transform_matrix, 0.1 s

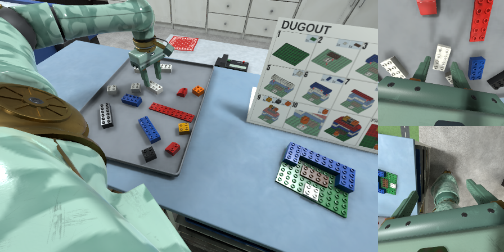R 339 -323 296, 0 0 -100, -63 -78 0, 110. L 436 552 52, 1 0 -100, -99 -17 -1, 46. Base. Head 50 51. Camera 190 58 445, 41 48 -78, 76 -65 0
right matrix: 0.777 -0.630 0.000 0.339 -0.630 -0.777 0.001 -0.323 -0.001 -0.001 -1.000 0.296; gripper: 0.110
left matrix: 0.168 -0.986 0.006 0.436 -0.986 -0.168 0.000 0.552 0.001 -0.006 -1.000 0.052; gripper: 0.046
base: 0.000 0.000 0.000
head: 0.866 0.893

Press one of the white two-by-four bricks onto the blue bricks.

left matrix: 0.165 -0.986 0.006 0.436 -0.986 -0.165 0.002 0.552 -0.001 -0.006 -1.000 0.051
